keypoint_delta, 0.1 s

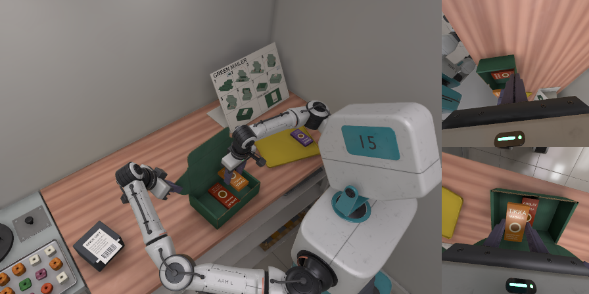R 43 995 748, -11 99 13, -72 1 -69, 54. L -159 951 661, 42 82 39, -70 2 71, 2. Base. Camera 1108, 0 74 67, 100 0 0

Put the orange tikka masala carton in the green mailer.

R474502478494500498502500502 L500500500503500497497500503 B500500500
